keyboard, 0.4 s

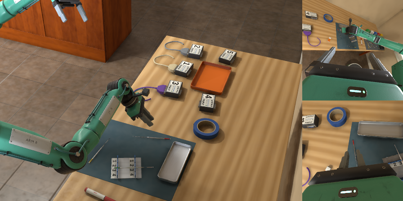R 17 1214 1314, 61 79 -5, -8 1 -100, 24. L -299 879 1568, 47 57 -68, -58 -38 -72, 110. Camera 1312, 1 64 77, 100 -2 0

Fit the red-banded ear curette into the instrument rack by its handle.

R> d33 f52 s5 L> d1
